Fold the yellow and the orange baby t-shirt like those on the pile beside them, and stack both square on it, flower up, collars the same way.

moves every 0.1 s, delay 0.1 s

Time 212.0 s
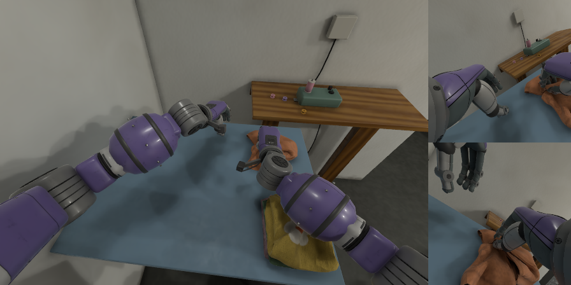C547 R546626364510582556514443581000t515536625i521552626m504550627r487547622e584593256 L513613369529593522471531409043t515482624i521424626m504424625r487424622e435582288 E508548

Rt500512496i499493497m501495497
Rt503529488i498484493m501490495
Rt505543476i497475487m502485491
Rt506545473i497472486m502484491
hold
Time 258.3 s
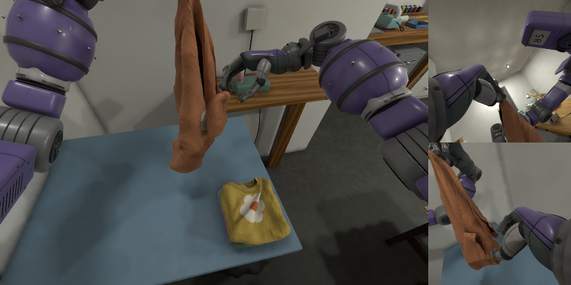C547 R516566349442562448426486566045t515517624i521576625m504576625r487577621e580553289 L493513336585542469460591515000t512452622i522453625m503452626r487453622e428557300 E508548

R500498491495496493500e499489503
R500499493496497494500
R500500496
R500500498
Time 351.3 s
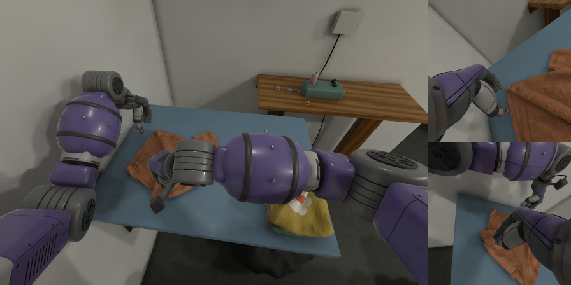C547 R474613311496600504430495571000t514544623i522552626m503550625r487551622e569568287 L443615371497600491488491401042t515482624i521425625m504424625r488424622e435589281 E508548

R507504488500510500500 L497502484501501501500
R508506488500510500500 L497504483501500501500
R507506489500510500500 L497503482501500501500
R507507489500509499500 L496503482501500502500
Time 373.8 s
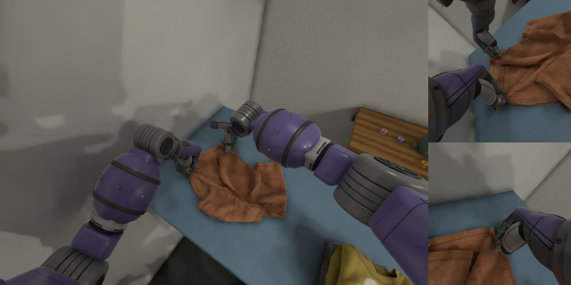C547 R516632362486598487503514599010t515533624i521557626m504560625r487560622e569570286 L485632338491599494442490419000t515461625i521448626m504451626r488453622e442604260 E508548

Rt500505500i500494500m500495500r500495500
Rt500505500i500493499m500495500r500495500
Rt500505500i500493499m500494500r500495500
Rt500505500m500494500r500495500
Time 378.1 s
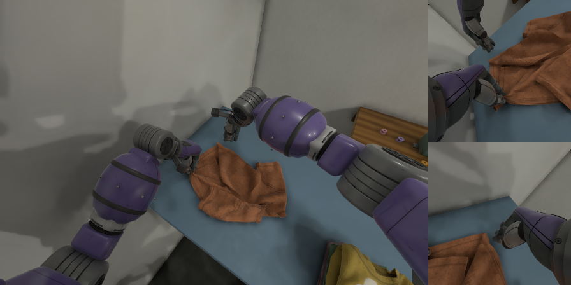C547 R517624364486598487503514599000t513549621i523546624m502553625r487554622e570567287 L485632338491599494442490419000t515461625i521448626m504451626r488453622e442604260 E508548

R504501495500503498500t500469503i502525503m500520501
R504500494500504498500t500482501i500516500m501513500r500513499
R505501494499504498500i498506499m502506499e506498500
R505501494499504498500t501498500r500502500
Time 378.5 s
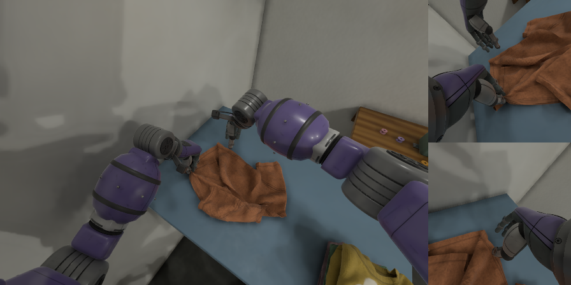C547 R519624362488598487508514599042t513518623i524574627m503575626r487575622e572567286 L485632338491599494442490419000t515461625i521448626m504451626r488453622e442604260 E508548

R506502494500504498500
R505502493500504498500t501500501i499500500
R505503493500504498500t501501501
R505504493499505498500
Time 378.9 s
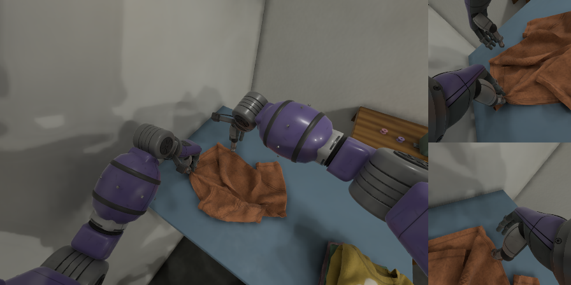C547 R521625360490599488514514598044t513517624i522576626m504576626r487576622e575567286 L485632338491599494442490419000t515461625i521448626m504451626r488453622e442604260 E508548

R505506493499505498500t501501500i499499499
R505508493500505499500
R504509494500504499500t501500500
R503509496500503499500
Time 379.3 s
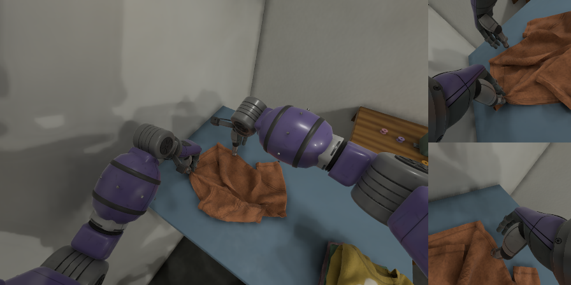C547 R523627357491599488521513597043t514518624i521575625m504576626r487576622e576569284 L485632338491599494442490419000t515461625i521448626m504451626r488453622e442604260 E508548

R501509498499503499500
R501509499
R500508500
R500508500
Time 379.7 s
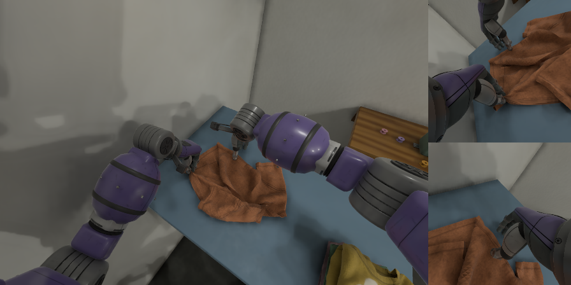C547 R524631356492599487525514596043t515518624i521575625m504576626r487576622e574571284 L485632338491599494442490419000t515461625i521448626m504451626r488453622e442604260 E508548

R500508500
R500507500
R500505500
R500505499
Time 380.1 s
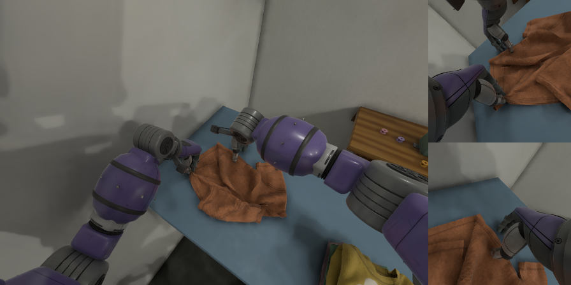C547 R524633356492599488525514596042t515518624i521575625m504575625r487576622e574571284 L485632338491599494442490419000t515461625i521448626m504451626r488453622e442604260 E508548

hold
hold
Rt500505500i500496500m500496501r500495500
R499504498
Rr500494500
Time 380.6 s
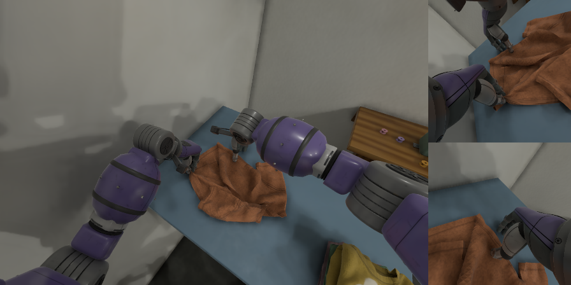C547 R524634356492599489525513596038t515520624i521573625m504573625r487574622e574572283 L485632338491599494442490419000t515461625i521448626m504451626r488453622e442604260 E508548

Rt500504500i500496500m500496500r500494500
Rt500504500m500496500r500494500
Rt500504500i500496500r500494500
Rt500504500m500496500r500494500
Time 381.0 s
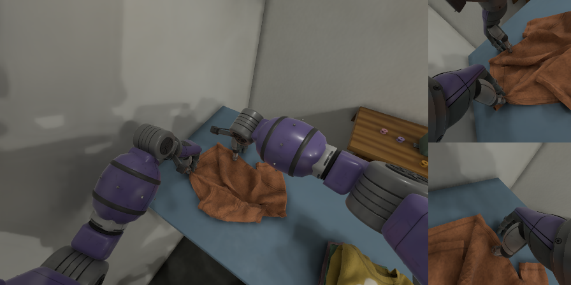C547 R524634356492599488525513596029t515525624i521570625m504568625r487566622e574572283 L485632338491599494442490419000t515461625i521448626m504451626r488453622e442604260 E508548

Rt500504500i500496500m500496500r500494500
Rt500504500r500494500
Rt500504500i500497500m500496500r500494500
Rt500504500i500496500m500496500r500494500
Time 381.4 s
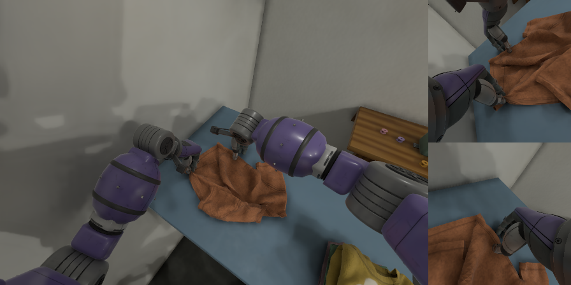C547 R524634356492599488525513596021t515529624i521567625m504564625r487559622e574572283 L485632338491599494442490419000t515461625i521448626m504451626r488453622e442604260 E508548

Rt500504500r500494500
Rt500504500i500497500m500496500r500494500
Rt500504500i500497500m500496500r500494500
Rt500504500i500497500r500494499
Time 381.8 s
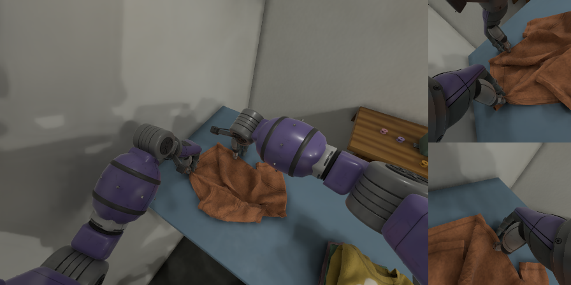C547 R524634356492599488525514596012t515534624i521563625m504559625r487552622e574572283 L485632338491599494442490419000t515461625i521448626m504451626r488453622e442604260 E508548

Rt500504500i500497500m500496500
Rt500505500i500497501m500496501
Rt500505500i500497501m500496501
Rt500505500i500496500m500495500
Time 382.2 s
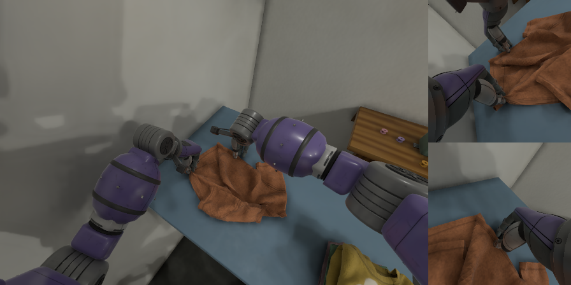C547 R524634356492599488525514596003t515539624i521560626m504554625r487547621e574572283 L485632338491599494442490419000t515461625i521448626m504451626r488453622e442604260 E508548

Rt500505500i500494500m500494500
Rt499505500i500494500m500494500
R500502499500500500500t499505500i500494500
Ri500492499
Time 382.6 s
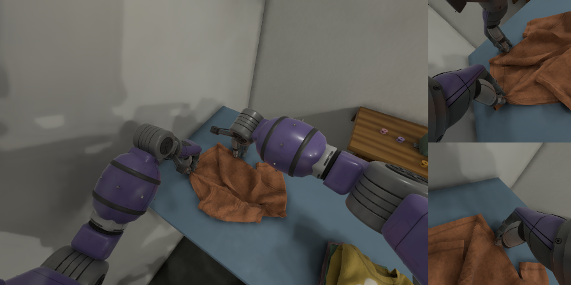C547 R524634356492599488525514596000t515542625i521556626m504549626r487547621e574572283 L485632338491599494442490419000t515461625i521448626m504451626r488453622e442604260 E508548

Ri500492498
Rt501514496i499492497m501496498
Rt503531487i498483493m501492495
Rt506545475i497475487m502487492
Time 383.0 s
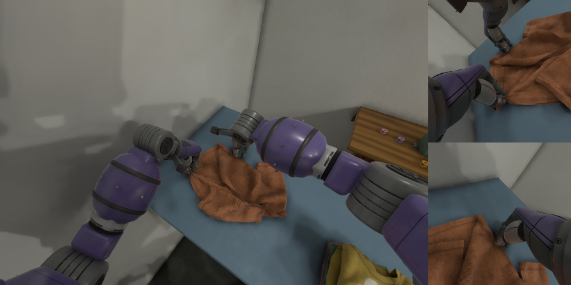C547 R524634356491599488525513596000t515544625i521553626m504547626r487547621e574572283 L485632338491599494442490419000t515461625i521448626m504451626r488453622e442604260 E508548

Rt507545472i497472485m502487491
R500502499
Rt508538475i497475486
hold
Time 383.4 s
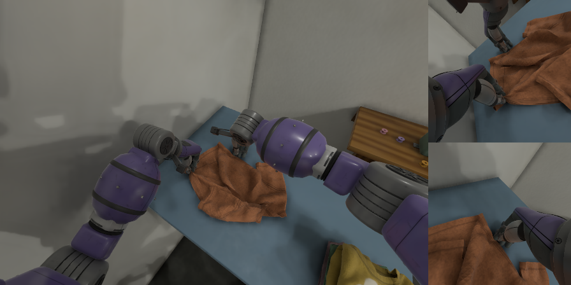C547 R524634356491599488525513596000t513554622i522551625m503547625r487547621e574572283 L485632338491599494442490419000t515461625i521448626m504451626r488453622e442604260 E508548

hold
R500502498
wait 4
R500502498
hold
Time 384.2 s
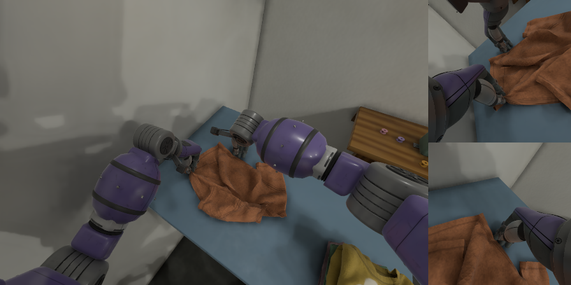C547 R524634356491599488525513596000t513555622i522551626m503546625r487547621e574572283 L485632338491599494442490419000t515461625i521448626m504451626r488453622e442604260 E508548

hold
hold
R500502498
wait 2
R500502499
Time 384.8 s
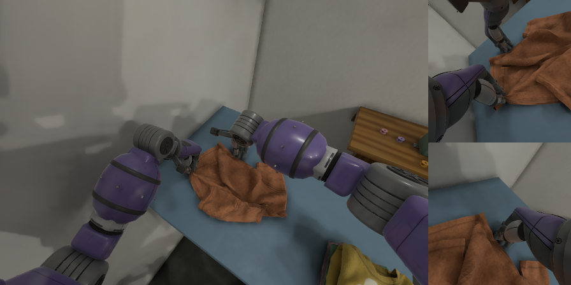C547 R524634355491599488525513596000t513555622i522551626m503546625r487547621e574572283 L485632338491599494442490419000t515461625i521448626m504451626r488453622e442604260 E508548

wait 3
R500499500
R501496501
R501492503500499500500
R502489504
R502488504
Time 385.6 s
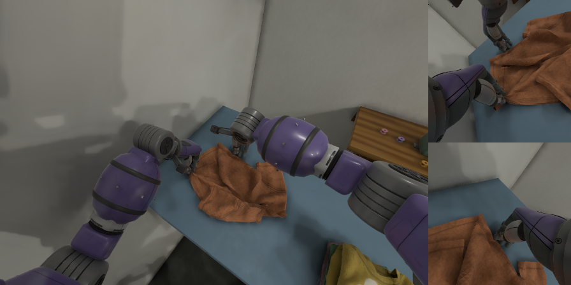C547 R524631356492599488524513596000t513555622i522551626m503546625r487547621e575571283 L485632338491599494442490419000t515461625i521448626m504451626r488453622e442604260 E508548

R502489504500499500500
R502491504
R501493503
R501496502t502489503i499499500m501504500r500504500
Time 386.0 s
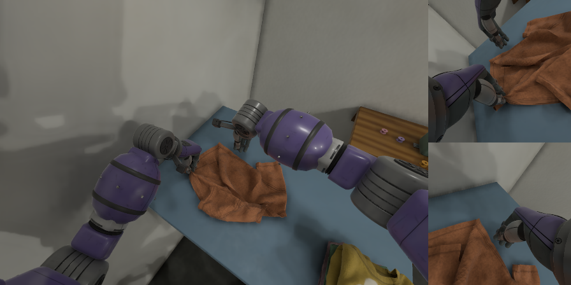C547 R525627357492599488523514596000t513555622i522551626m503546625r487547621e575569284 L485632338491599494442490419000t515461625i521448626m504451626r488453622e442604260 E508548

Rt501488502i500500501
R500500500t500489501i501499500
Rt499493500m500502501
Rt499496499i500496498
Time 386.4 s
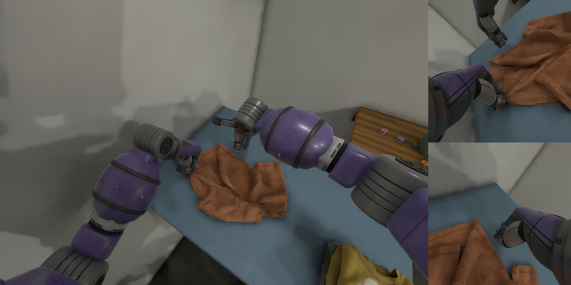C547 R525627358492599488523513596000t515549622i523553626m504547624r487551621e575569284 L485632338491599494442490419000t515461625i521448626m504451626r488453622e442604260 E508548

Rt498495500i500499500
Rt498497500i500499500m499504502
hold
Rt498497500
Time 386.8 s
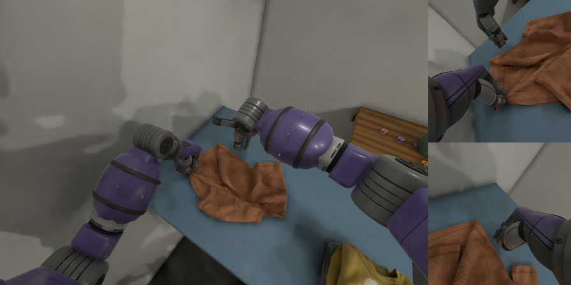C547 R525627358492599488523513596000t515548621i524552626m504546624r487551621e575569284 L485632338491599494442490419000t515461625i521448626m504451626r488453622e442604260 E508548

R501499500t498495500i500501500m498506502r500502501 Lt506456474i497525487m501512492r500498500
R503498499499499500500t497484502i501510502m497515503r500511502e504495501 L499500498t503477488i499508495m500498497r499488501
R505496499t497470503i501524503m499528504r500518501 L498500497t500509498i500483500m500481500r499478501
R506495499499498499500t499468502i502528502m499525502r499528501 L498500497t500527500i499477500m500470501r500468501
R508495499500498499500i499520500m501520500r499519499 L498500497t500532500i499473499m501472500r501478499
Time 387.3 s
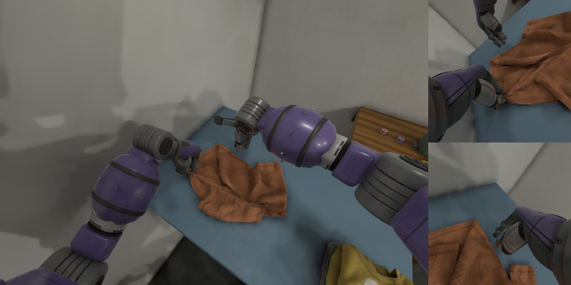C547 R526626357492599487522514596024t512527623i525568629m501566628r487564623e577567285 L485632337491599494442490419005t515460623i521440626m504441625r487437623e442604259 E508548

R509494498500498499500t501489500i498512498m502511498r501512499 L497500497t500522500i499484499m500484499
R510494497499497500500t501497500i497504498m502505498 L497500496t500507499i500494499m500495499r500496499
R510494498499497499500t501500501i498500498 L498500497t500501500
R511495498499497499500t501501501i499498499 L498500497
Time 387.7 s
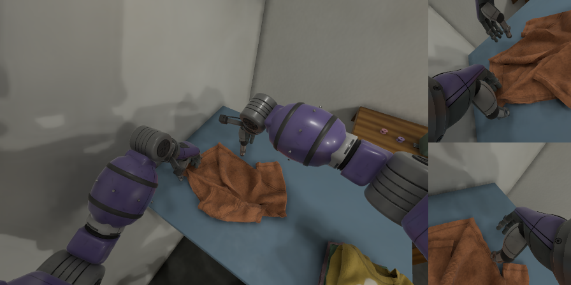C547 R530624356494599486519515597055t513512623i523583627m503581626r488581622e581566284 L484632335491599494442490419053t515487624i521419625m504419625r487420622e441604258 E508548

R511496497499497499500i499498499 L498500497
R513497496499497499500 L498500496
R514499495499497499500t501501501i499499499 L498501496
R514500495499497500500 L498500497
